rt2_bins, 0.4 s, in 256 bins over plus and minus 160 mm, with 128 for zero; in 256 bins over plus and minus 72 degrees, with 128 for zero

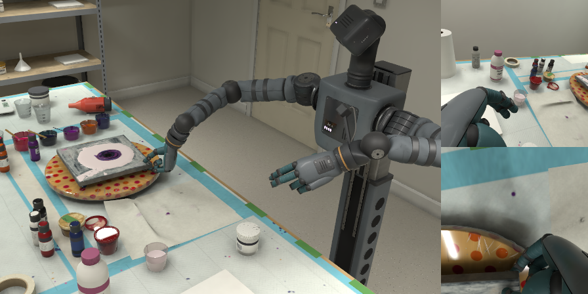R 531 -439 68, 60 -68 -42, -28 32 -91, 5, tips 15 33 124, 16 63 124, 6 44 66, -10 40 59, -21 40 53. L 449 132 282, -6 -71 -71, -100 9 0, 76, tips 15 -1 125, 23 -92 126, 6 -92 126, -10 -40 66, -22 -39 60. Camera 1196 814 873, -54 -70 -46, -80 60 4

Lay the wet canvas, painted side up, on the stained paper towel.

0 124 132 130 128 128 128 255 128 128 128 128 128 128 128 129 127 128 129 127 128 128 127 128 127 128 128 128 128 52 128 128 128 128 128 128 128 128 128 128 128 128 128 128 128
